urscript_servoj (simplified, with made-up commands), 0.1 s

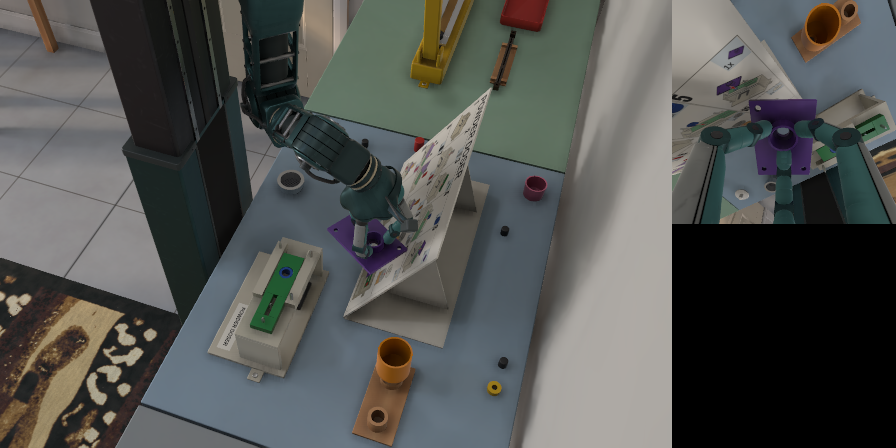R joints 48 -18 141 42 -103 123, 268 -94 215, 6 0 -100, -90 -44 -5, 30, tips 0 -25 151, 20 11 151, -20 11 151. Torso joints 786. Base. Camera 452 -787 1159, -21 58 -78, 94 34 0
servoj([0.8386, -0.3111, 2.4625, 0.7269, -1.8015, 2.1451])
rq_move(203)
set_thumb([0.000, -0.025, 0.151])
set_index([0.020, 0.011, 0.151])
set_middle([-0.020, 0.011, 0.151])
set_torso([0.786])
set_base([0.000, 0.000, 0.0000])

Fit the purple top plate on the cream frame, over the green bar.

servoj([0.9869, -0.3137, 2.4475, 0.7422, -1.7685, 2.1436])
rq_move(229)
set_thumb([0.000, -0.014, 0.147])
set_index([0.006, 0.003, 0.144])
set_middle([-0.007, 0.001, 0.144])
set_base([0.000, 0.000, -0.0001])
